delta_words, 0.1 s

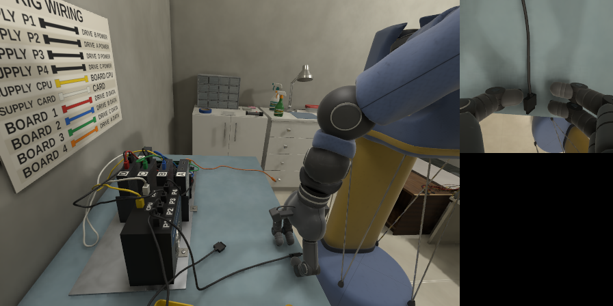R 176 421 362, -5 99 9, -19 -9 98, 36, tips 0 -31 159, 15 29 160, -15 28 160. Base. Camera 1231, 3 41 91, 100 -7 0

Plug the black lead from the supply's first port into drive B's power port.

R right 0 open 1t500500501i500500500m500501500 B500500500
